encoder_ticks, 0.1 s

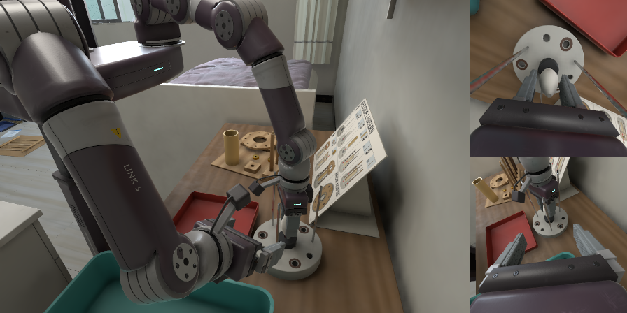R joints 13 64 54 28 -118 -67 -143, 508 -110 226, 5 82 -57, 100 -7 -1, 94. L joints -14 90 3 60 0 28 48, 515 72 103, -1 0 -100, -56 83 1, 46. Torso joints 934. Base. Camera 666 -402 598, -46 72 -52, 86 51 -4
2200,2780,2663,2365,706,1290,421,94,1884,3077,2080,2727,2047,2363,2597,46,934,0,0,2048

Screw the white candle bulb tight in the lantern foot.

2200,2781,2663,2365,706,1290,421,94,1884,3075,2085,2722,2050,2368,2907,46,934,0,0,2048
